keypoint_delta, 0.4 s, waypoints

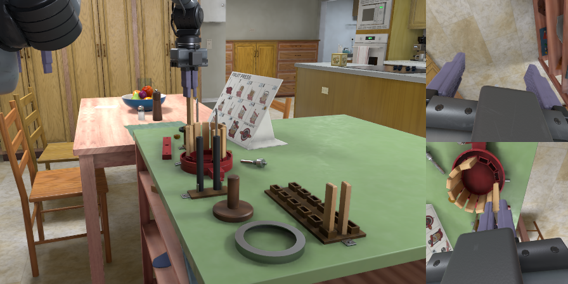R -67 145 1054, 0 100 -1, -84 0 -54, 8. L -545 83 1132, 0 100 0, 98 0 -20, 94. Base. Camera 380, 0 27 96, 100 0 0

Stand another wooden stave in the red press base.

R497577503494499497508499506 L500499500501500500501501500 B500500500
